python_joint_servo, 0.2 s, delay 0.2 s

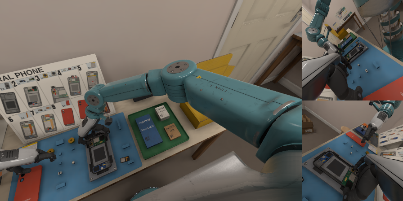R joints 78 -1 -102 62 102 -51 -32, 420 95 39, -17 -16 -97, -1 99 -16, 40, tips 14 9 115, 15 84 116, 6 43 74. L joints 17 54 -19 104 88 -77 -64, 382 289 73, 0 0 -100, -10 100 0, 39, tips 15 -10 116, 15 -84 116, 6 -43 74. Torso joints 340. Base. Head -23 52. Camera 126 -29 588, 57 -24 -78, -39 -92 0
right.servo_j([1.353, -0.017, -1.786, 1.084, 1.787, -0.885, -0.552])
right.gripper.move(0.040)
right.move_thumb(0.014, 0.009, 0.115)
right.move_index(0.015, 0.084, 0.116)
right.move_middle(0.006, 0.043, 0.074)
left.servo_j([0.305, 0.948, -0.330, 1.823, 1.535, -1.344, -1.120])
left.gripper.move(0.039)
left.move_thumb(0.015, -0.010, 0.116)
left.move_index(0.015, -0.084, 0.116)
left.move_middle(0.006, -0.043, 0.074)
torso.move(0.340)
base.move(0.000, 0.000, 0.000)
head.move(-0.400, 0.900)

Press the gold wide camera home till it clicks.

right.servo_j([1.325, -0.028, -1.787, 1.053, 1.780, -0.875, -0.574])
right.move_thumb(0.015, 0.009, 0.115)
right.move_index(0.015, 0.085, 0.116)
right.move_middle(0.006, 0.043, 0.073)
left.servo_j([0.306, 0.948, -0.331, 1.822, 1.535, -1.344, -1.121])
left.move_thumb(0.015, -0.010, 0.115)
left.move_middle(0.006, -0.043, 0.075)
